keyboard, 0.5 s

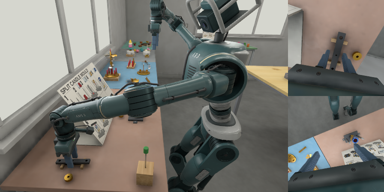R 69 165 1009, 1 100 0, -18 0 -98, 110. L -278 532 494, 0 100 0, 2 0 -100, 40. Base. Camera 558, 1 44 90, 100 -2 0

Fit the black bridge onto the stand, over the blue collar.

L> x30
